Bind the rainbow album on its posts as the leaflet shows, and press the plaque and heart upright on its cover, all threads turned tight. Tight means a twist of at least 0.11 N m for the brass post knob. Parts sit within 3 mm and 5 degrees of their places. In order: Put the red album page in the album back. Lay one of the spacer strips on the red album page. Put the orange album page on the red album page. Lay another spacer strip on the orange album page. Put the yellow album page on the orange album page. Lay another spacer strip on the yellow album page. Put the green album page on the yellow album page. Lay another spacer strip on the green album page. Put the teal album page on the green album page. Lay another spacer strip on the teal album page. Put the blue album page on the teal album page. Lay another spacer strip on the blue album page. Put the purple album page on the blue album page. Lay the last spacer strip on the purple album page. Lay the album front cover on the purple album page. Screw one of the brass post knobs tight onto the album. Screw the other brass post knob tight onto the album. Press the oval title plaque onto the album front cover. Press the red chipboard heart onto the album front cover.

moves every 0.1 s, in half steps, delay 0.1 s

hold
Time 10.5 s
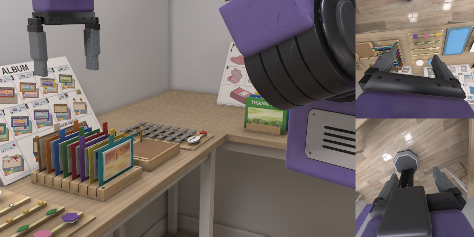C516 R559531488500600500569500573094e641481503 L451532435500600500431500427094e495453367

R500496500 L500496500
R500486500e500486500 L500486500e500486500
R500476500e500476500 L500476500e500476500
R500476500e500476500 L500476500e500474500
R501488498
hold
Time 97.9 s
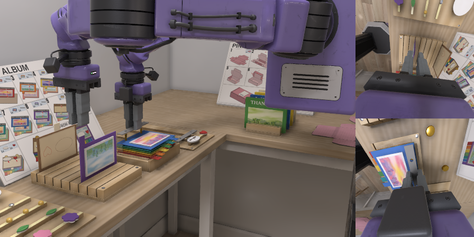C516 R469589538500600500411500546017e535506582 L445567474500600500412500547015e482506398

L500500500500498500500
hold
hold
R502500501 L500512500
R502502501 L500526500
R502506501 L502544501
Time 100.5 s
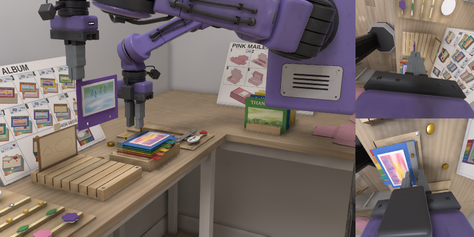C516 R470588539500600500411500546023e536505583 L446541475500600500416499554001e483495399

R562498565e556494563 L538500548498590499500
R576500579e573494573 L554500568500598500500
R586502584e584492573 L566498581502602505500
R590510586e590498569 L572498590505602517500
R592520587e598508565 L573500592507602528500
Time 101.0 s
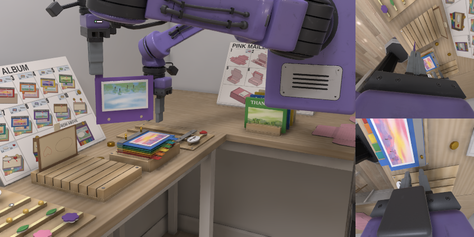C516 R485587554499600500411499546024e549503596 L455541487498600501471499596001e480497406

R590532586e597516556 L572500596507602541500e486534544
R586540584e594520547 L568498599505600551500e487530553
R575542574e581520536 L570496600502598560500e490528558
R562538559e564518523 L568494599496596564500e492522569
R541528538e544512514 L571498598488594568500e494520581
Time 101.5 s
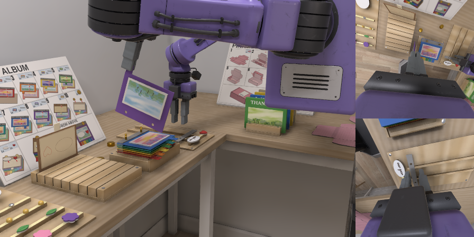C516 R503595572499600500411500546024e570506608 L471541509469594515546502589001e477503417

R524516522e523508506 L569504597480590572500e499520596
L569520597475584576500e507516605
R503502503 L569536597469580580500e516518614
L567560590462572582500e525520620
L564578581457566584500e532522618
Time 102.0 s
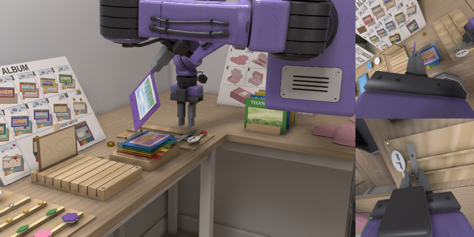C516 R507598576500600500411500546024e576508610 L486545530436570532576551539001e478507438

Re496496499 L558594563453558587500e542524613
L548604543453548587500
L537606522466534581500e553546594
L526604505482520574500e553564577
L519604494501510562500e550590554
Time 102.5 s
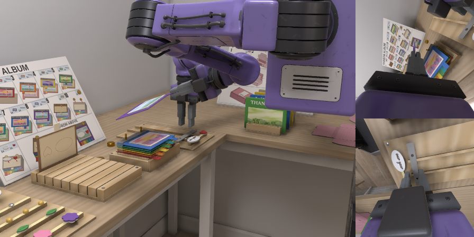C516 R507597576500600500411500546024e576507610 L497565542416534542534594492001e487513463

L514600490513504552500e552606538
L512588491518502538500e546602519
L510574495514502526500e537592503
L506556496507500515500e527564497
L503538497e516536497
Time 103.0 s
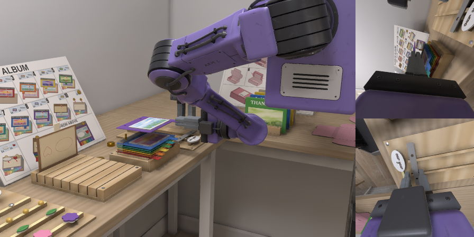C516 R507598576500600500411500546024e575507610 L500585541411501546501600499001e497534470

L499520497
hold
hold
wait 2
R498504499 L501500498
R498510499 L503502499500502500500
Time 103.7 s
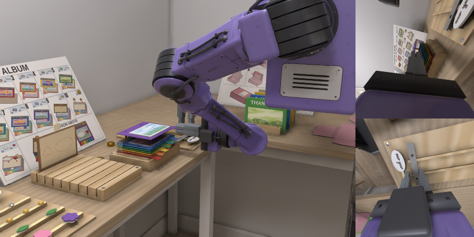C516 R507598576500600500411500546024e575507610 L500589540411500546500600500001e500538470

R498522499 L502506501
R501534498e492518499 L500510500
R501540498 L500512500
R500538500 L500514500
R500526500 L500516500
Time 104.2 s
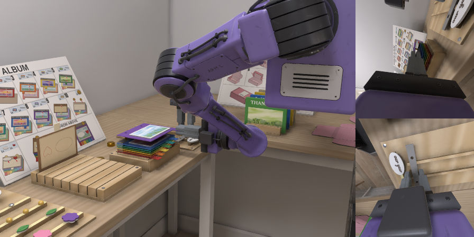C516 R507603576500600500411500546024e574509610 L500590540411500546500600500001e500539471

R500514500500500500500 L500516500
R500506500 L501514498
R500502500500500500476 L501512498
hold
L500504500
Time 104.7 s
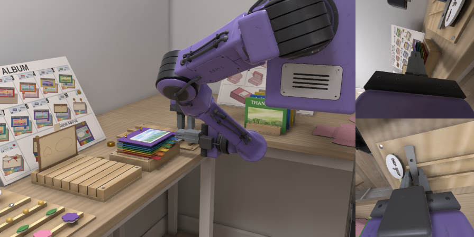C516 R507607576500600500411500546024e572511609 L500593540411500546500600500001e502540471

hold
L500500500500500500511
hold
hold
hold
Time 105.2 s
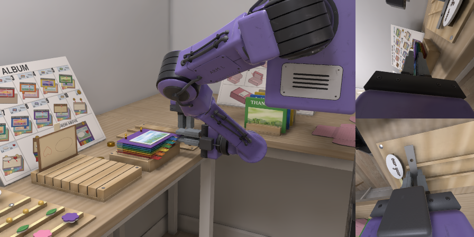C516 R507606576500600500411500546017e573511609 L500594540411500546500600500012e502540472

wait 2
L503500499
R500498500 L513500494
R500494500 L524500487
R500484500 L526498486
R501472498 L521496489
R501458498 L513488494499500497500e493508489
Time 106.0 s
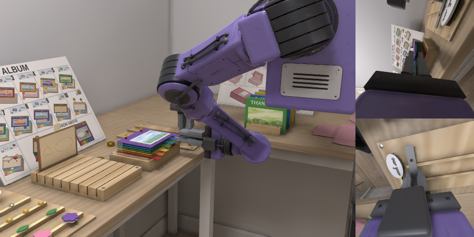C516 R507606576500600500411500545017e573510609 L503594539411500546500600500012e502542471

R500448500 L505478498498500493500
R500444500 L501466498491498484500
R498442499 L498454499487498472503
R499444497 L493448495485498460500
R497446497 L486444491489496449500e444420471
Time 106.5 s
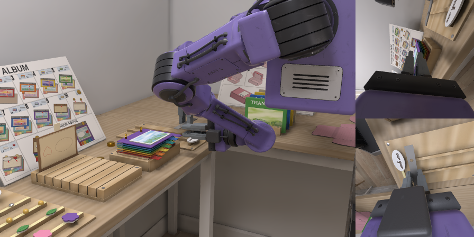C516 R507595576500600500411500546017e576506610 L505589538412510546509600495015e498539469

R491458490e498490499 L471444481506490436500e437426445
R481470482 L451442472525478426500e431440413
R469486468 L426442458540464419500e430450383
R456494456 L408442448548452415500e436458360
R446498444 L396446441550440416500e451474353
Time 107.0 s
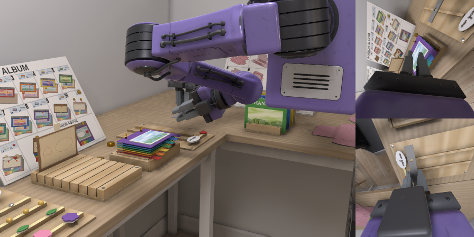C516 R504586573500600500411500546017e575503609 L497576533422548540555584506015e484523455

R435498438 L391452437547432417500e469484357
R432500431 L389464436542426419500e483490370
R428500429 L390478435535420421500e493488395
R428500429 L390490435529414425500e500492419
R428500429 L390500435521410429500e502494441
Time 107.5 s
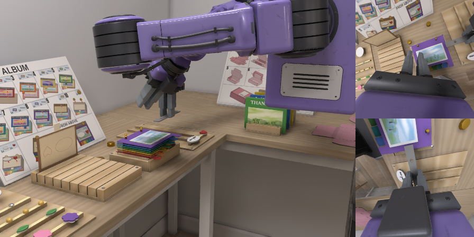C516 R491586560501600500411501546017e557502602 L474567520446580527573528562015e477519425

R428500429 L392504435514406433500e501490467
R432500431 L392504435508404437500e500488489
R438504437 L396502441500400441500e498482512
R447508447 L400502447496398445500
R457512459 L407502464494398457500
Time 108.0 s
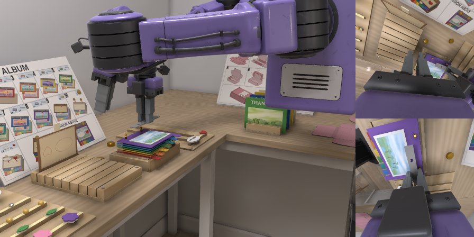C516 R475586544501600500411501546017e541503589 L450567506480597510516494598015e477517418

R470514472 L411500481494398470500e498480565
R480512484 L421498501495398483500e499482572
R490508492 L429498513498398493500e505488570
L444498520498404499500e505486568
L456496520499412502500e507488556
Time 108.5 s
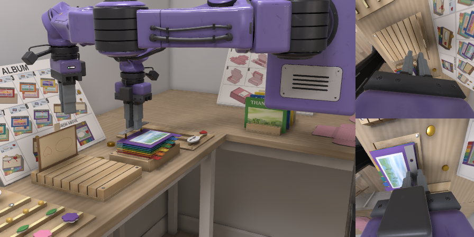C516 R469589538500600500411500545017e535506582 L431568502501600500441500581015e477512432

L472500513499436504500
L482500508499460504500
L492500504499482502500
hold
L500500500
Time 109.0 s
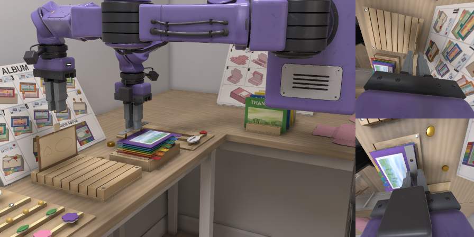C516 R469589538500600500411500546017e535506581 L424567505500600500411500546015e478510440

hold
hold
L500514500
R501502503 L500528500
R501506503 L500548500
R502510501 L500556500
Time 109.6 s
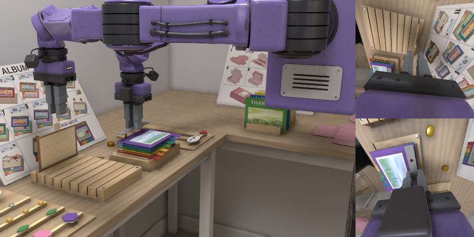C516 R469589538500600500411500546017e535506581 L424570505500600500411500546015e478511441

R500512500 L500552500
R500514500 L500536500
R500514500 L500518500
R500512500 L502506501500500500485
R500510500
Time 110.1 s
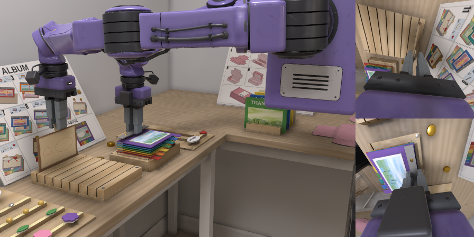C516 R469592538500600500411500546017e535507581 L424579505500600500411500546012e478515441

R500510500500500500510
R500506500500500500504
L500496500
L500476500
R500502500 L500448500e498482495
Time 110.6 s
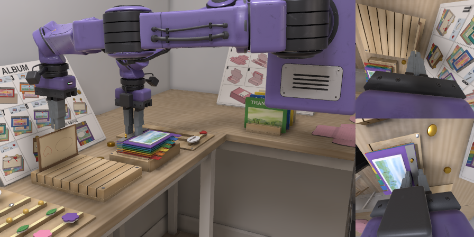C516 R469593538500600500411500546021e534508581 L424579505500600500411500546001e478515442

L500410500e497466490
L500380500e499452496
R500494500 L500362500
R500484500 L500362500500500500500
R500470500e504490506 L500382500500502500500
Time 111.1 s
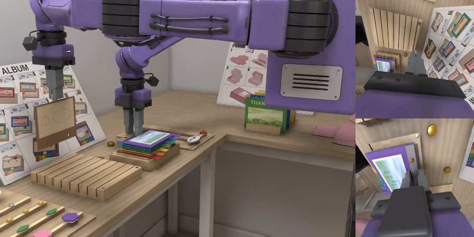C516 R469593538500600500411500546021e534508581 L424557505500600500411500546001e478507440

R503462503 L500408500500508500500
R514470509 L505446504500528500500
R529482521500500500519 L511474506500550500500
R550494537 L523494513500574500500e495512496
R569496555 L538500518500590500500
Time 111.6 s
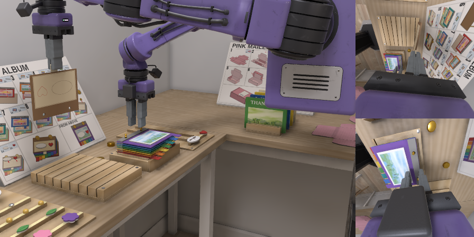C516 R472587540500600500411500546038e537505584 L425541506500600500422499562001e479498442

R586498567e575488574 L557500525499600502500
R597496573e589488577 L570500530501602504500
R601486575e599490574 L578498532503602516500
R602468575e608484567 L579498533505602527500
R601446575e619480560 L579498533507602541500
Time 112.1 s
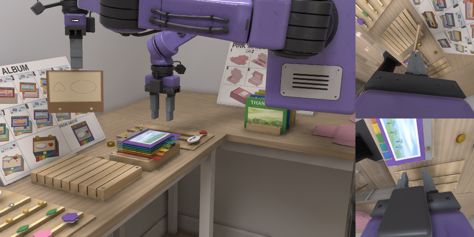C516 R491586555499600500411499545040e553502599 L438541512495600502486497599001e478502437

R597428573e628482553 L579498535505600551500
R587420566 L578496537500598558500
R574426554 L579496539494596564500e499538474
R552446538 L579498539486594567500e500534487
R530466524 L577504539480590572500e501536498
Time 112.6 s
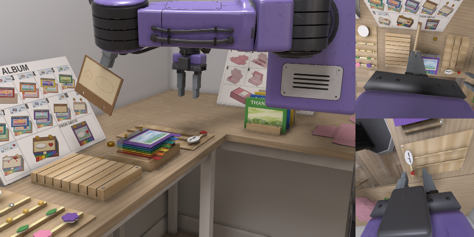C516 R510571570499600499411499546040e580498610 L456541519461590519558508581001e476510428

R513482511 L578518537473584575500e501528509
L579540535468580578500e503532520
L578560532460572581500e505532534
L575578527455566584500e506528543
L573592516452558585500e509530550
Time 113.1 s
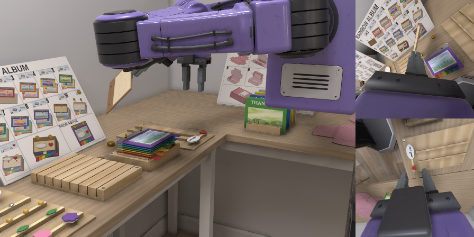C516 R513567572500600500411500545040e586498611 L473548527431564534572563527001e477517430

L568600506454548585500e513532558
L562604493467532579500e519552558
L557604484484520573500e529574555
L547602481502510560500e538594541
L541598481513504552500e544594537
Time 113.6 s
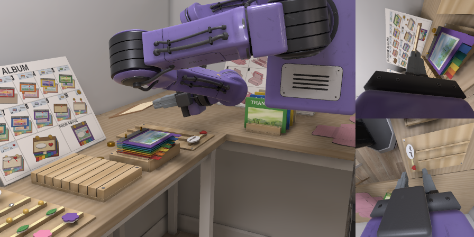C516 R513568572500600500411500545040e585498611 L486570527414525544524597491001e480527443

L531586486516502538500e543576535
L523574489514502526500e537558528
L512554496508500513500e524534522
L505536498e514516516
L499518497
